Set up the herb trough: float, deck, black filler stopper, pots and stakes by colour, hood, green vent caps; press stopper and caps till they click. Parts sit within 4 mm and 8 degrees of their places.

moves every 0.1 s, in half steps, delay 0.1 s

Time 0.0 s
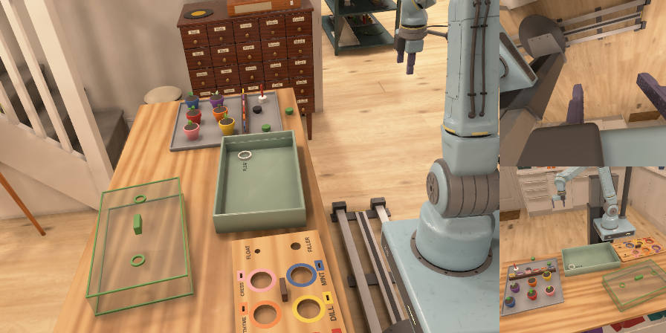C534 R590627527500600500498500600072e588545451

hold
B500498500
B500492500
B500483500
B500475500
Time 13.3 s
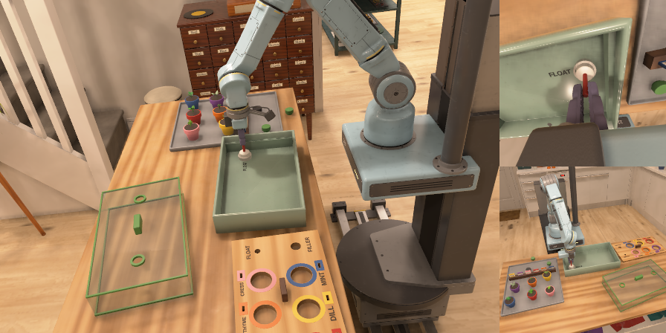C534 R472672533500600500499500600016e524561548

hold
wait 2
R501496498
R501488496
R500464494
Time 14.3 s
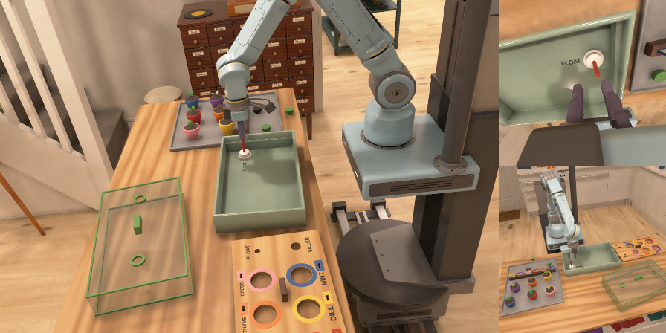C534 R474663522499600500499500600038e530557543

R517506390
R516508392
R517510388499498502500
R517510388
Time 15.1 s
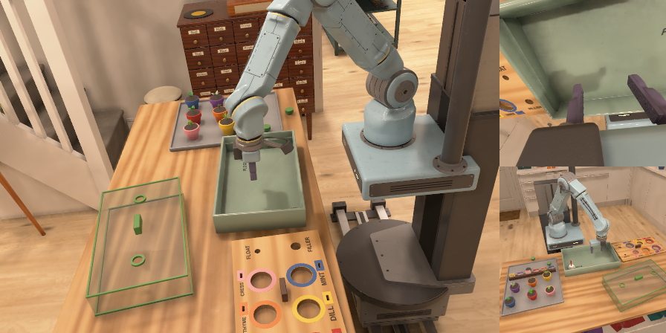C534 R481666477497600500497500600060e528562521

R515510394499498502500
R516508392
R516508392
R517510390499500502500
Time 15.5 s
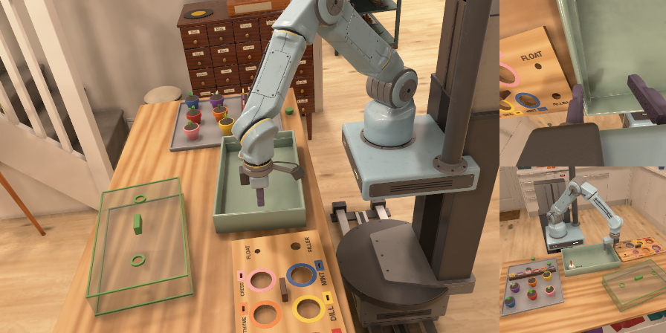C534 R485668450496600500496500600060e527571503

R516510392499498502500
R517508390499498502500
R517508390
R518510393499498502500
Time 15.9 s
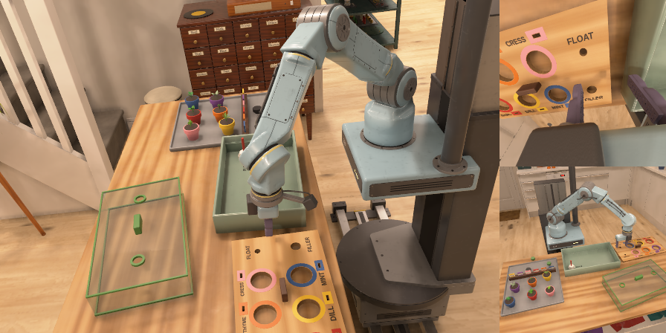C534 R488670428495600500496500600060e528579491

R515510396
R514508398499500502500
R513508402499500502500
R512512420499498502500
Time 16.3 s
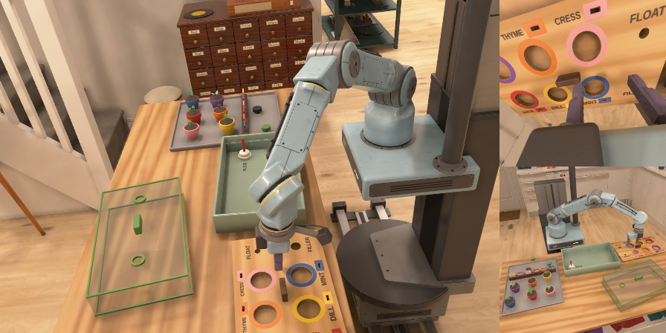C534 R492672405494600500495499600060e531593475

R509516444
R505510470498500501500
hold
hold
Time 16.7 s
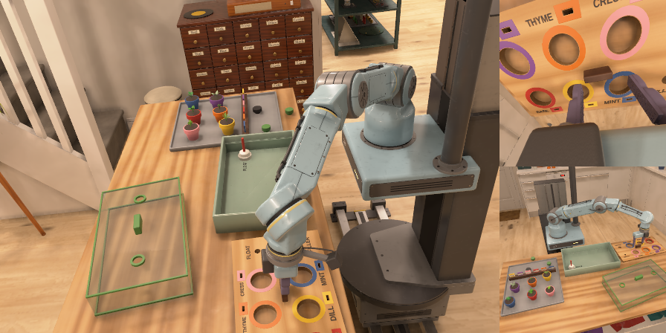C534 R494674395493600500494500600060e534607466

hold
hold
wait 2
R499500498
hold
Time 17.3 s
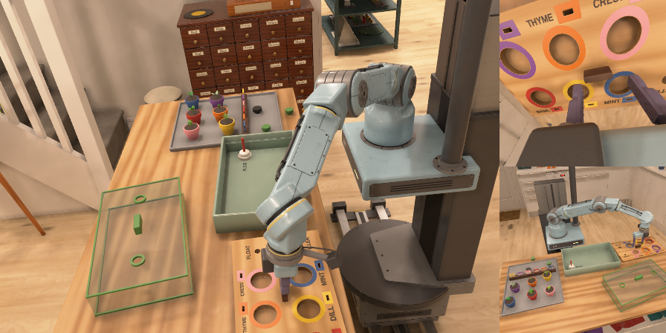C534 R493674395493600499494500600060e533607466

hold
hold
R498516499
R496530499
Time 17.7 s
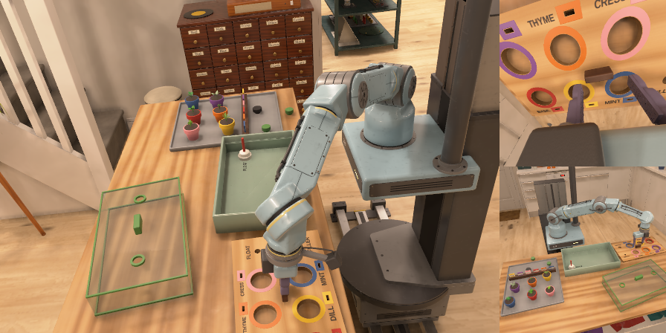C534 R493674394493600499494500600060e534607466

R498532501
R499526502
R501522502
R499520504
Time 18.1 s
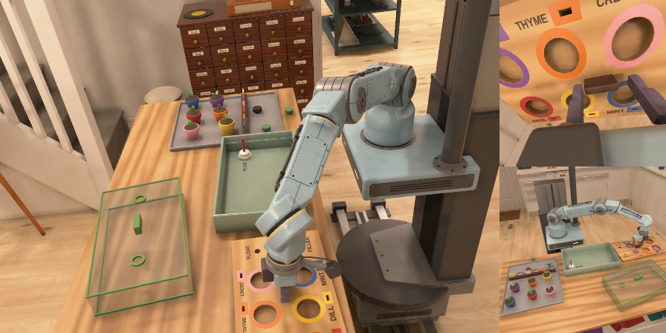C534 R493682395493600500494500600060e533610465

hold
hold
hold
R500500500500500500470
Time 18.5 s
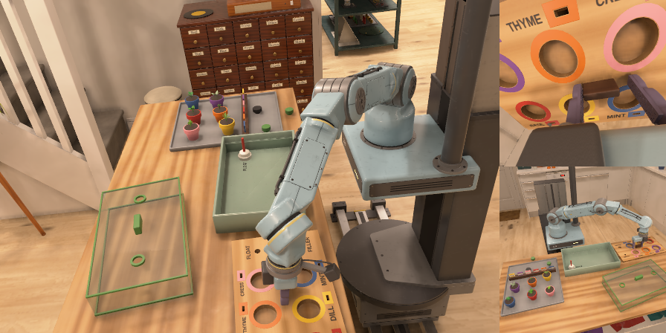C534 R493683395493600500494500600060e532610465

hold
hold
hold
hold
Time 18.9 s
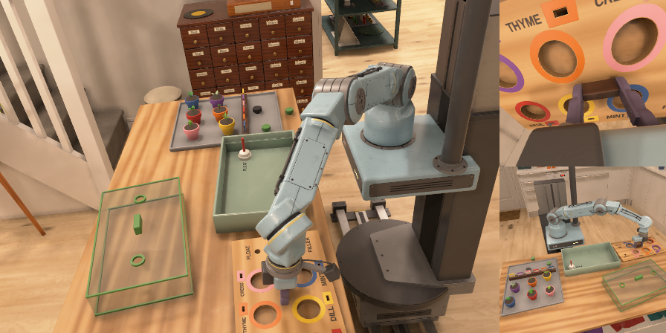C534 R493683395493600500494500600044e532610465

hold
hold
hold
R500472500
R499442502
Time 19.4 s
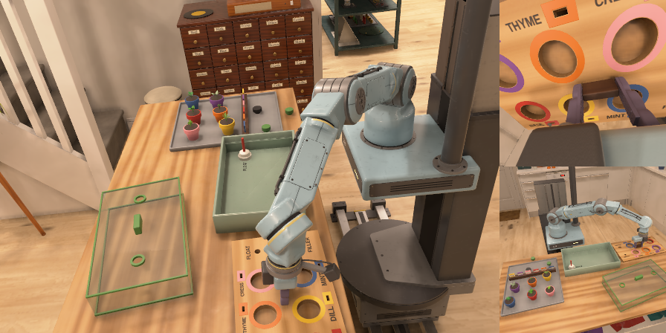C534 R493683395493600500494500600044e532610465

R498412514
R497404530e500432534
R495428559
R491458583500502500500
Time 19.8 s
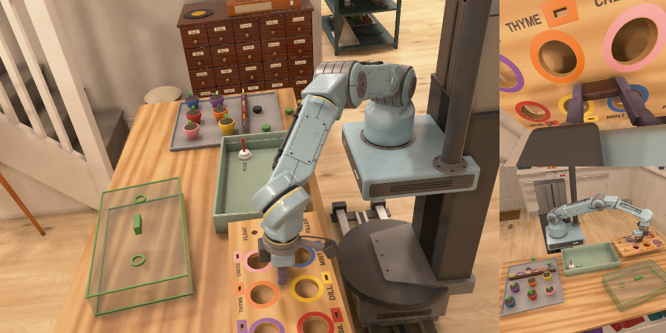C534 R493667398493600499494500600044e533600469

R491478600502504501500
R489484605502504501500
R488488609
R488488609502502499500
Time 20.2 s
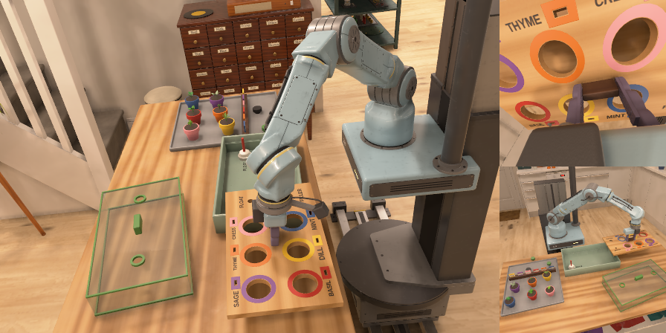C534 R490661422492600499496501600044e532577489

R490488610502504499500
R490488610
R488488609502502501500
R489488605502502501500
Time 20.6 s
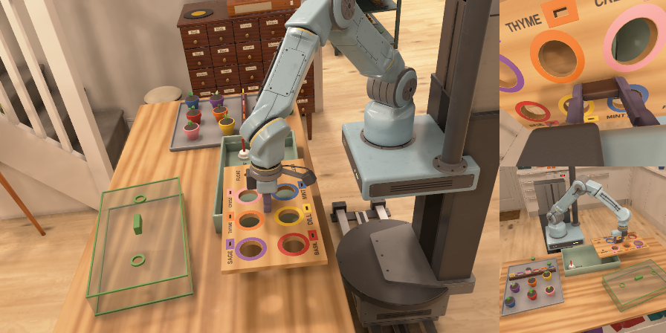C534 R487659446493600499498501600044e533566504

R490488608502504501500
R488488607
R488488609501504498500
R488488609
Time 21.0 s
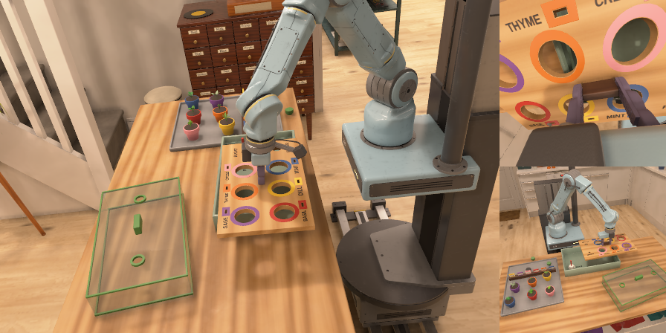C534 R485658467492600500499500600044e535560514

R489492605502502501500
R489496603502502501500
R492510573
R495526536502502501500
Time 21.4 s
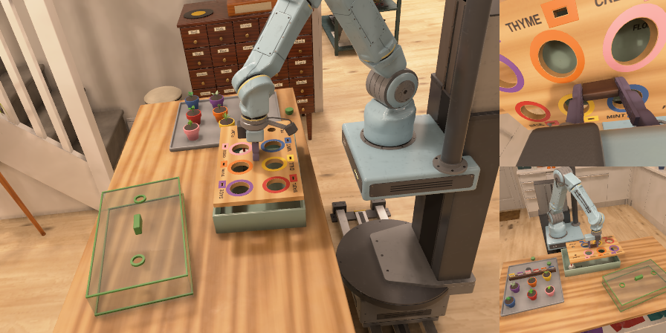C534 R482657493493600499501501600044e538554528

R498526512
R501512504
hold
R500498500
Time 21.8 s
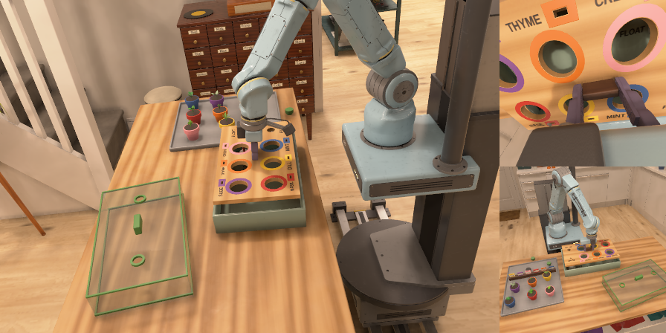C534 R482662496492600500502500600044e536555528

hold
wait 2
R502498501
R502502501
R502506501502500499500e491506503
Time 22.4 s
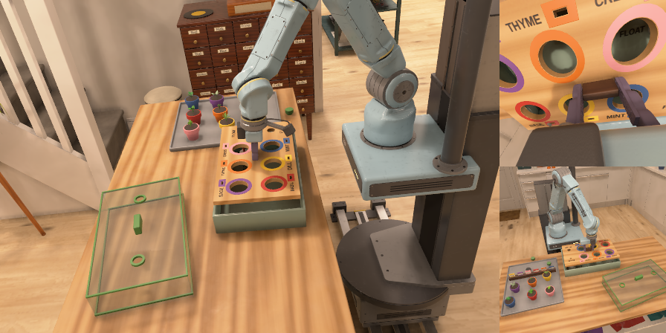C534 R482662496492600500502500600044e536556528

R502508501e489506503
R499508502e494504498
R502508501501500502500
R500508500503500505500
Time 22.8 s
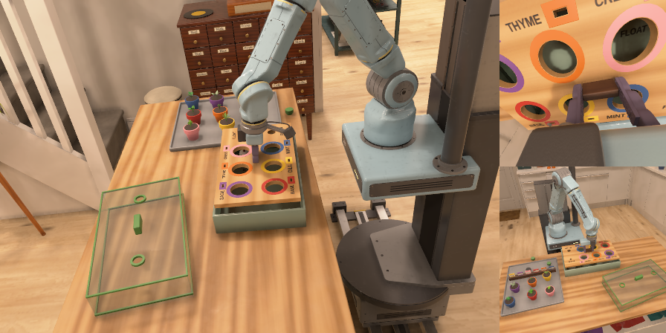C534 R482665496492600501502499600044e534557528

R499506502503500505500
R499506502503500503500
R502506501
R502506499
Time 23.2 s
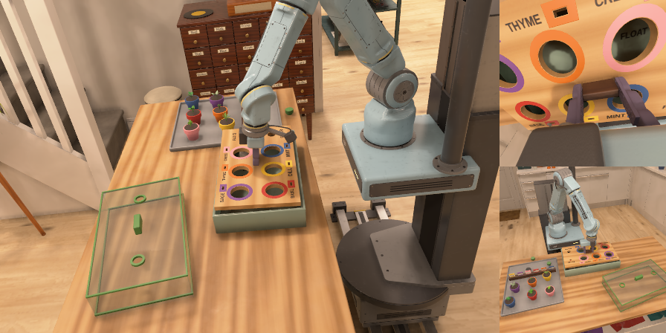C534 R482667496490599502502498600044e534557526

R503504497
R506502495
R503504497501500498500
R501506498499500496500
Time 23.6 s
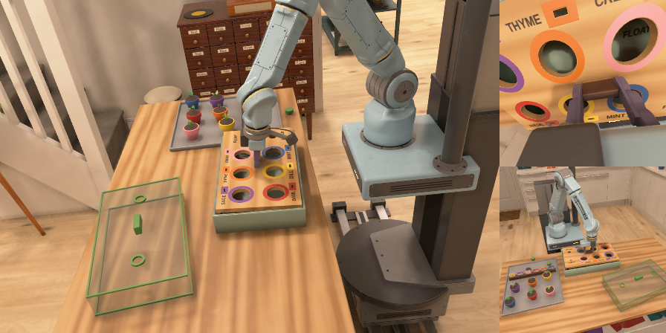C534 R483668496490599502502498600044e533557526

R501508498497500495500
R501510498
R500508500501500498500
R500508500
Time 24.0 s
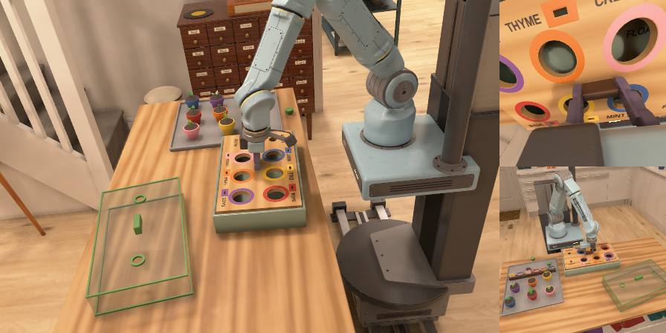C534 R483670496493600500502500600044e531559527

R498508499
R500510500
R500510500
R500508500
